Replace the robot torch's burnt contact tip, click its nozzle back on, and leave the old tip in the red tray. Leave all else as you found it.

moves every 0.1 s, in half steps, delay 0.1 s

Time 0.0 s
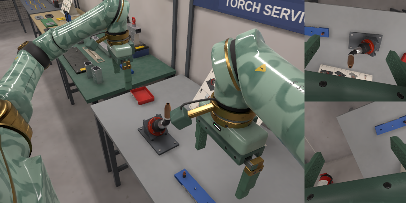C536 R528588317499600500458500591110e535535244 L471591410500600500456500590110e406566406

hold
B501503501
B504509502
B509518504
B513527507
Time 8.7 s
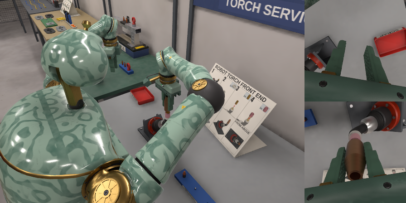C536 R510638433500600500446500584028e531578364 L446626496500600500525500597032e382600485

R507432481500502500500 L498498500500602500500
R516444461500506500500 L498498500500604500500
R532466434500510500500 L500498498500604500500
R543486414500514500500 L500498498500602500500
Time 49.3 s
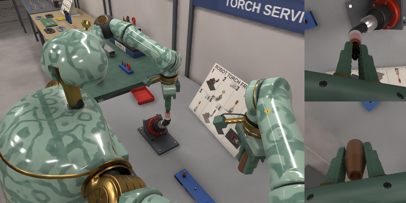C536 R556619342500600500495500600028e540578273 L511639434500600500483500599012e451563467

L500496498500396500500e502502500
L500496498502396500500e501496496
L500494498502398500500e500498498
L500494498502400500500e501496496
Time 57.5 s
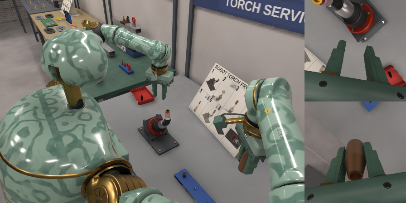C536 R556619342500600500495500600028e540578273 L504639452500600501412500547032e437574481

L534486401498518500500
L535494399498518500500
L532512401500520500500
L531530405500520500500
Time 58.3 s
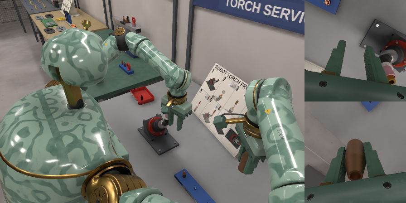C536 R556619342500600500495500600028e540578273 L519649411499600501429499571032e467574460

L522580435498520500500
L523582440499520498500
L519584445499518498500
L516580452499516498500
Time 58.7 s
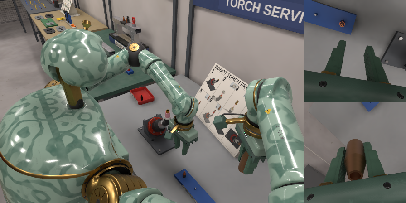C536 R556619342500600500495500600028e540578273 L524667397499600500441499581032e480586450

L511566472499510498500
L505548489
L500528498
hold
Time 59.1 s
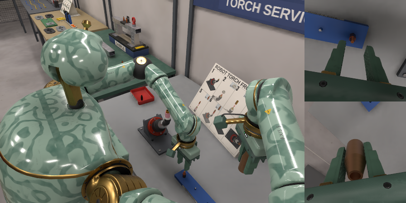C536 R556619342500600500495500600028e540578273 L526680391499600500446500584032e485597444

hold
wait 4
L500500502
hold
hold
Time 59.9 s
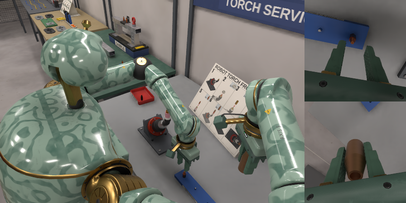C536 R556619342500600500495500600028e540578273 L526681391500600500446500584032e485598444

hold
L502514499
L507532498500498500500
L507546498
L506552499500498500500
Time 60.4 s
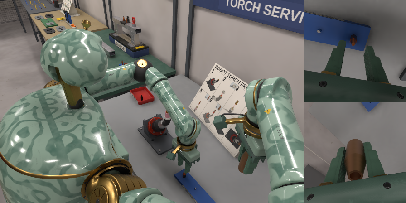C536 R556619342500600500495500600028e540578273 L527684391500600500446500584032e486601443

L504546499
L500536500
L498520500
hold
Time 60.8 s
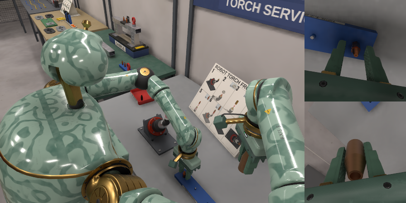C536 R556619342500600500495500600028e540578273 L528695391499600500445500583032e487608441

hold
L500498500500500498468
hold
L498498501500500500500
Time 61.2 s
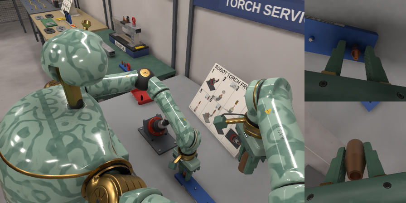C536 R556619342500600500495500600028e540578273 L528695391500600500445500583020e487608441

hold
hold
hold
L500480500
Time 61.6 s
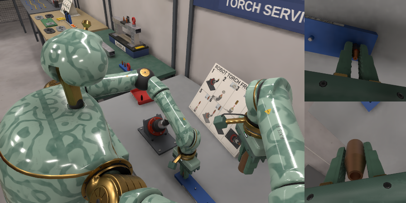C536 R556619342500600500495500600028e540578273 L527695391500600500445500583012e487608441

L500460502500498500500
L496444507500490500500
L492436515500482500500
L490430524500474502500
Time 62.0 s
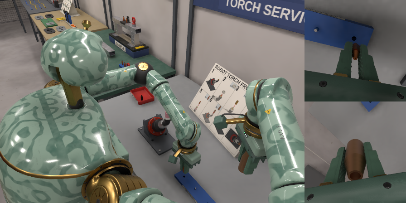C536 R556619342500600500495500600028e540578273 L527686392501600500440500580012e486603443

L489426530501468502500
L486426532501464502500
L486426532500464502500
L488426534500464500500
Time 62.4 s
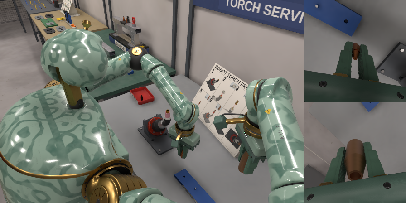C536 R556619342500600500495500600028e540578273 L525669399500600500423500563012e481589448

L487426536502464500500
L484426539501464502500
L484430541500464502500
L483432543500464500500
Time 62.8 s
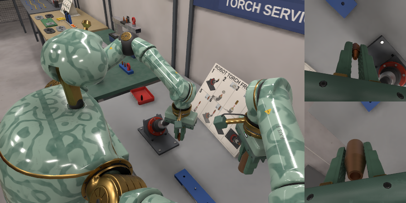C536 R556619342500600500495500600028e540578273 L521651408500600500407500537012e471573454

L482434547502462500500
L482438547501462502500
L482442549500464502500
L481446555500464500500
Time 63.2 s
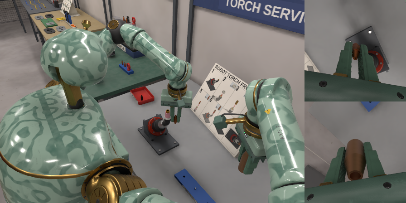C536 R556619342500600500495500600028e540578273 L518639417500600500401500513012e463565457

L477456560502464500500
L477472560502466500500
L481490553500472500500
L487510536500482500500
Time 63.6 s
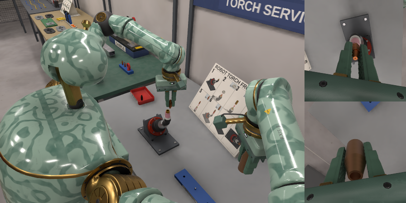C536 R556619342500600500495500600028e540578273 L513631430501600500401501486012e452559462

L493524521
L496518509
hold
hold
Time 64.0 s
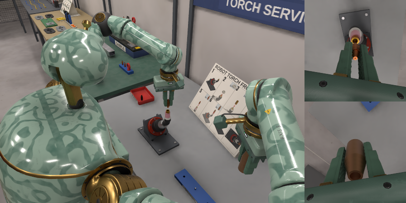C536 R557619342500600500495500600028e540578273 L512635434500600500402500481012e449560465

hold
hold
L500508502
L500516502
L500516502
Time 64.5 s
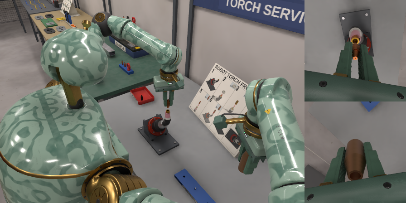C536 R556619342500600500495500600028e540578273 L512635434500600500402500481012e450561465

L498514500
L498512500
L498510500
L500506500
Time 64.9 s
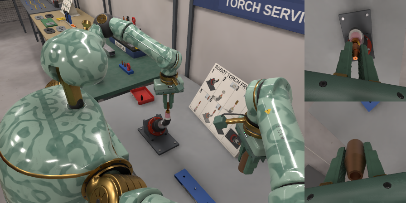C536 R556619342500600500495500600028e540578273 L512639434500600500402500481012e451562466

hold
hold
hold
L500502500500546500500
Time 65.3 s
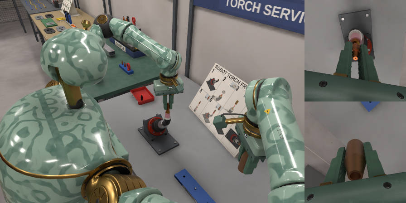C536 R556619342500600500495500600028e540578273 L512640434500600500402500481012e451563466

L500502500500592500500
L500502500500608502500
L502502500500610502500
L502502499498610500500
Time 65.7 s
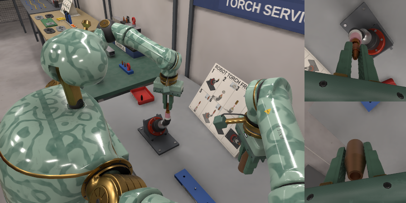C536 R556619342500600500495500600028e540578273 L512640434500600500416500554012e452571472

L502502499498610500500
L502500499500610500500
L502500499500610500500
L502500499498610500500
